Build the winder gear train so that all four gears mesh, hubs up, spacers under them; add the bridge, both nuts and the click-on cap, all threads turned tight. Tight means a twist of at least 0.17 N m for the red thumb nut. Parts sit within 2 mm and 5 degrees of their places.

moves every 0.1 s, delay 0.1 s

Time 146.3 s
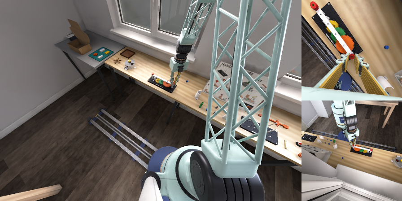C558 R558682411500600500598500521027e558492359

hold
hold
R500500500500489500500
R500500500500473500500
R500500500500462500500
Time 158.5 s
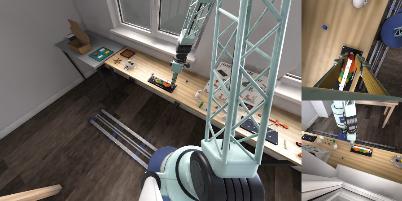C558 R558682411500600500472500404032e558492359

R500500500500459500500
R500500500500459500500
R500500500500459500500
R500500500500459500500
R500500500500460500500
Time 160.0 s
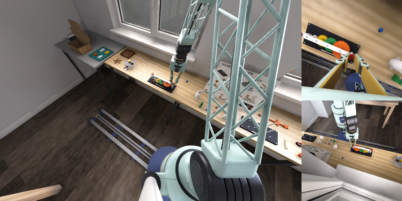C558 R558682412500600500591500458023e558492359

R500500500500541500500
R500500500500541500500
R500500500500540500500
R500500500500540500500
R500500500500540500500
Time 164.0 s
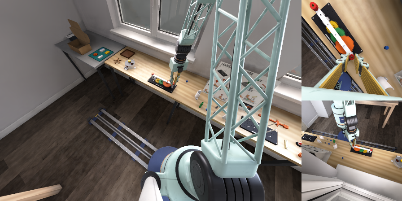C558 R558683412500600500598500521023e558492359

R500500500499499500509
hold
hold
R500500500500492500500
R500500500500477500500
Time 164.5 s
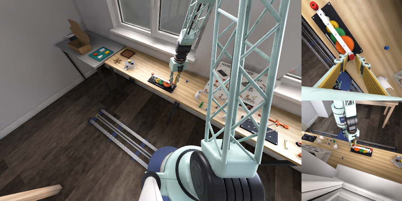C558 R558683412500600500597500523032e558493359

R500499500500464500500
R500499500500459500500
R500500500500459500500
R500500500500459500500
R500500500500459500500
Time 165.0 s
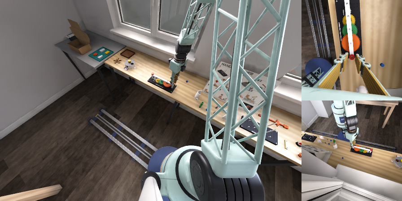C558 R558683412500600500562500578032e558492359

R500500500500459500500
R500500500500460500500
R500500500500460500500
R500500500500459500500
R500500500500459500500
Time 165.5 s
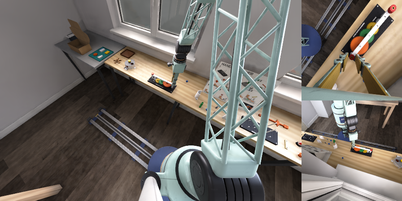C558 R558682412501600500491500600032e558492359

R500500500500459500500
R500500500500460500500
R500500500500460500500
R500500500500460500500
R500500500500460500500
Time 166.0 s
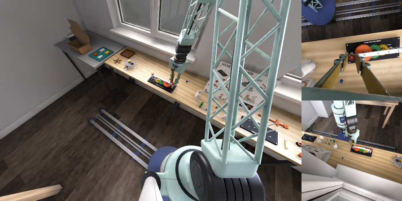C558 R558682411500600501424500566032e558492359

R500500501499459500500
R500500500500459500500
R500500500500459500500
R500500499500460500500
R500500500500460500500
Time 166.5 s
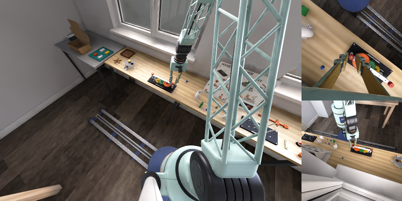C558 R558682412500600500400500495032e558492359

R500500500500459500500
R500500500500459500500
R500500500500459500500
R500500500500460500500
R500500500500460500500
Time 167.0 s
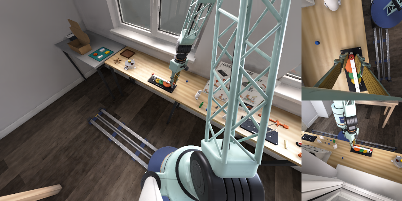C558 R558683411500600500431500427032e558492359

R500500500500460500500
R500500500500459500500
R500500500500459500500
R500500500500460500500
R500500500500459500500
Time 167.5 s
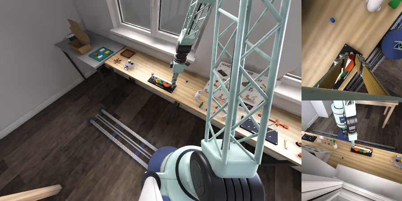C558 R558683411500600500500500400032e558492359

R500500500500459500500
R500500500500460500500
R500500500500460500500
R500500500500460500500
R500500500500459500500
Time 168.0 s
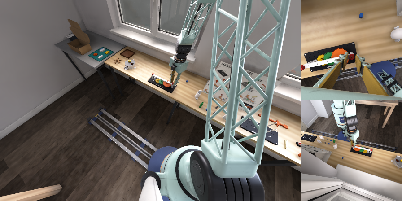C558 R558683412500600500569500428032e558492359

R500500500500459500485
R500500500500470500500
R500500500500487500500
hold
hold
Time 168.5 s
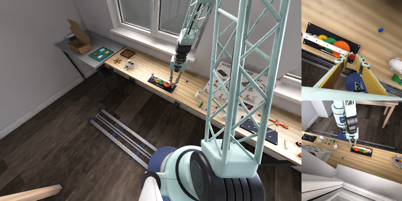C558 R558683412500600500595499470023e558492359

hold
hold
R500500500500510501500
R500500500500527501500
R500500500500538500500
R500500500501540499500
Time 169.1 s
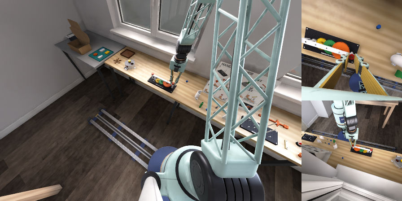C558 R558683412499600499584500446023e558492359

R500500500500540500500
R500500500500541501500
R500500500499541501500
R500500500500541499500
R500500500500540499500
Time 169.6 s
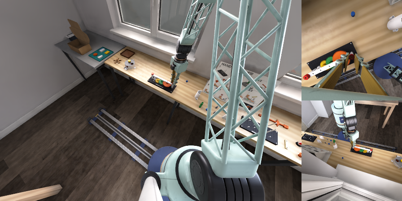C558 R558683412500600500524500403023e558492359

R500500500500541501500
R500500499500541501500
R500500499500541499500
R500500499500541499500
R500500499500541501500
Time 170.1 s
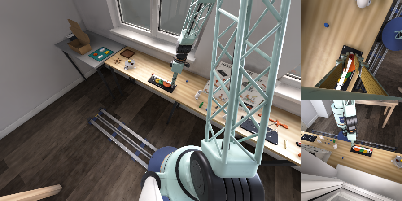C558 R558683412501600500451501413023e557492359

R500500499500541502500
R500500499499541500500
R500500499498541499500
R500500499499541500500
R499500499500541501500
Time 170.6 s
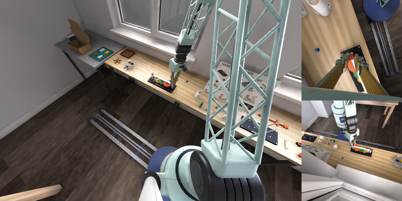C558 R558683412501600500404500471023e558492359

R500500499501541500500
R500500499500541500500
R500500499499541501500
R499500499499541501500
R499500499500540500500
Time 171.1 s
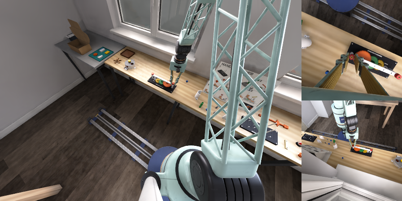C558 R558683412500600500411500546023e558492359

R499500499500540500500
R499500499500540501500
R499500499499541501500
R499500499500541500500
R499500499500541500500
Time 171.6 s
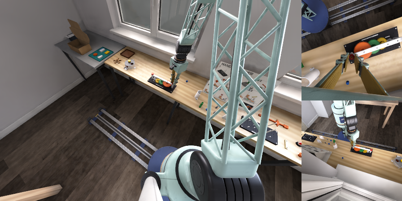C558 R558683412501600500467500594023e557492359

R499500499500541502500
R499500500500541502500
R500500500499541500500
R500500499499540499500
R499500499500540500500
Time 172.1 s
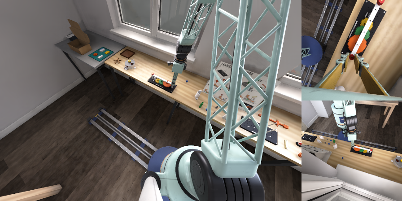C558 R558683412501600499541500591023e557493359

R499500499501541501500
R499500500500541500500
R500500500499541500500
R500500499500540500500
R499500499501527501500
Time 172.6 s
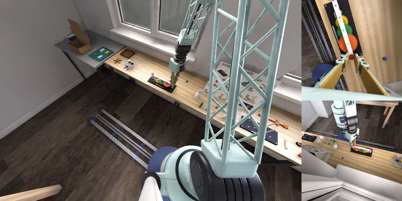C558 R558683412500600499593500538023e558492359

hold
R500500500499502500500
hold
hold
R499500499500499500510
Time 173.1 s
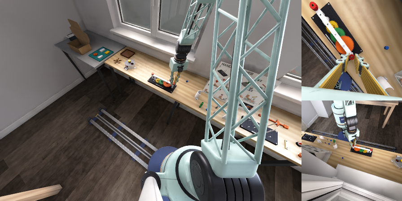C558 R558683412500600500598500521023e558492359

R499500499500499500509
hold
R500500500
R500500501500499500500
R500500501500486500500
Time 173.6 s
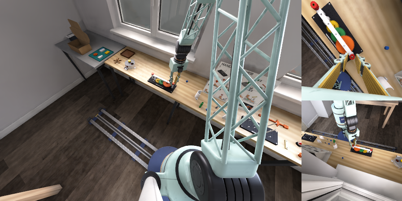C558 R558683411500600500598500522032e558492359

R500500500500470500500
R500500500500461500500
R500500499500459500500
R500500500500459500500
R500500500500459500500
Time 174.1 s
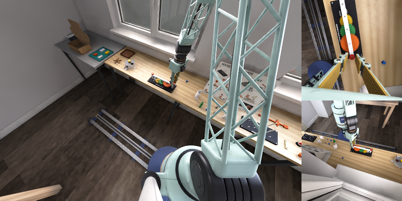C558 R558683411500600500568500573032e558492359

R500500500500460500500
R500500500500460500500
R500500500500459500500
R500500500500459500500
R500500500500460500500
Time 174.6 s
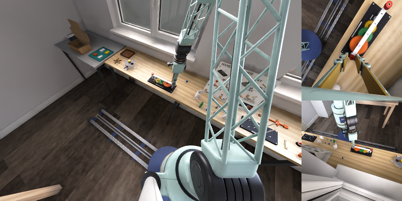C558 R558683411500600500499500600032e558492359

R500500501500460500500
R500500500500459500500
R500500500500459500500
R500500500500460500500
R500500500500460500500
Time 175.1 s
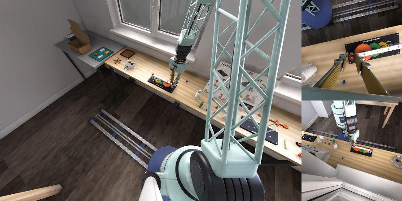C558 R558683411500600501430500572032e558492359

R500500500500459500500
R500500500500459500500
R500500500500460499500
R500500500500460499500
R500500500500459500500
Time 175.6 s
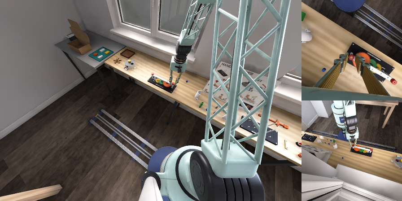C558 R558683411500600500400500504032e558492359

R501500500500459500500
R500500500500459500500
R500500500500460500500
R500500500500460500500
R500500500500460500500
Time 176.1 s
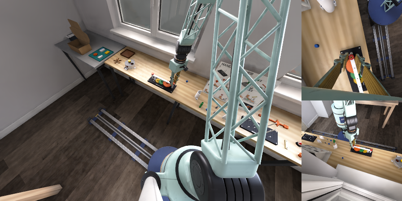C558 R558683411500600500425500434032e558492359

R500500500500459500500
R500500500500459500500
R500500500500459500500
R500500500500460500500
R500500500500460500500
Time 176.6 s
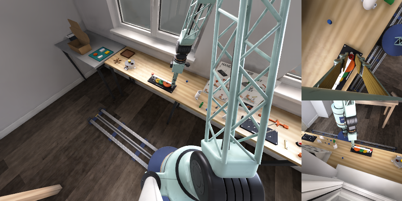C558 R558683411500600500491500400032e558492359

R500500500500459500500
R500500500500459500500
R500500500500459500500
R500500500500460500500
R500500500500460500500
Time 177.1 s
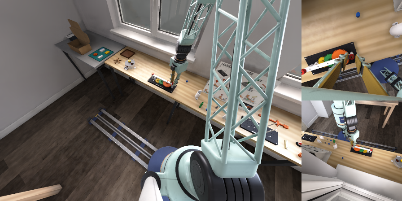C558 R558683411500600500563500422032e558492359

R500500500500459500500
R500500500500462500468
R500500500500476500500
hold
hold
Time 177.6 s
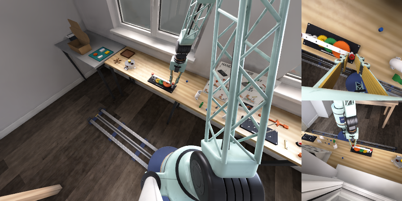C558 R558683411500600500596500471023e558493359

R500500500500504500500
R500500500500518500500
R500500500500533500500
R500500500500540500500
R500500500500541500500
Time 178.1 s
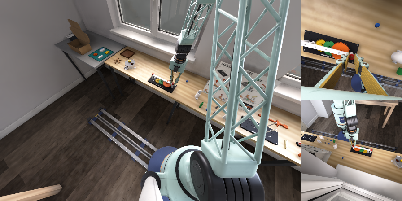C558 R558683411500600500581500441023e558493359

R500500500500541500500
R500500500500540500500
R500500499500541500500
R500500499500541500500
R500500499500541500500
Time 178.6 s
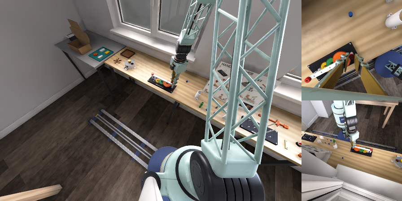C558 R558683412500600500517500402023e558493359

R500500499500541500500
R500500499500541500500
R500500499500541500500
R500500499500540500500
R500500498500541500500
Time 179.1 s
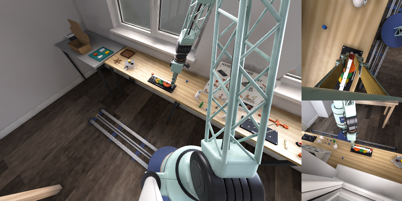C558 R558683412500600500444500417023e558492359

R500500498500541500500
R500500498500541500500
R500500498499541500500
R500500498499541500500
R500500498499540500500
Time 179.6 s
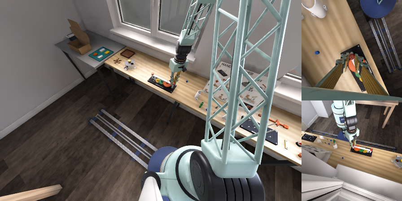C558 R558683412500600501402500479023e558492359

R499500498499541500500
R499500498499541500500
R499500498499541501500
R499500498500540501500
R499500498500540500500
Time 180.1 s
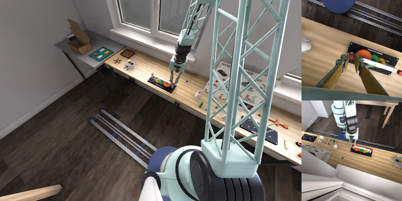C558 R558683412500600500415500553023e558492359

R499500498500541500500
R499500498499541501500
R499500499499541502500
R499500499500541501500
R499500499500541500500
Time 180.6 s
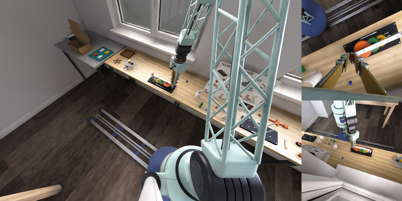C558 R558683412500600500475500597023e558493359

R498500499500541500500
R499500499499541501500
R499500499500540501500
R500500499501539500500
R500500498500534500500
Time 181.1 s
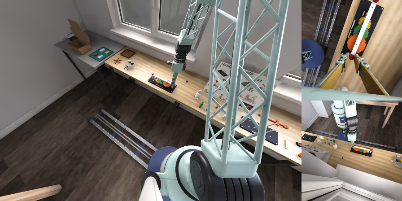C558 R558683412500600500548500588023e558492359

R500500499499527500500
R500500499499521500500
R500500499500516500500
R500500499500509500500
hold
